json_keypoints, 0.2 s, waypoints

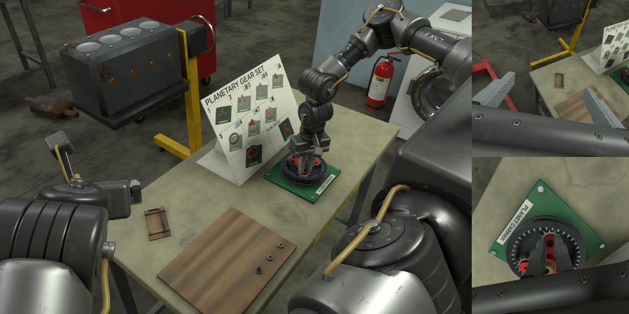R 471 -241 69, 0 0 -100, 51 86 0, 14. L 491 382 403, 72 -40 -56, -53 -84 -8, 110. Base. Camera 45 527 821, 53 -56 -64, -72 -69 1
{"right": {"points": [470.5, -241.1, 189.2, 462.3, -255.6, 69.1, 479.8, -225.9, 69.3]}, "left": {"points": [404.2, 430.2, 470.8, 456.5, 327.4, 397.8, 525.5, 437.1, 408.6]}, "base": [0.0, 0.0, 0.000]}

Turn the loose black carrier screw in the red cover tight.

{"right": {"points": [470.5, -241.0, 189.2, 462.5, -255.7, 69.1, 479.5, -225.8, 69.3]}, "left": {"points": [404.2, 430.2, 470.7, 456.5, 327.5, 397.7, 525.5, 437.1, 408.5]}, "base": [0.2, 0.0, 0.000]}
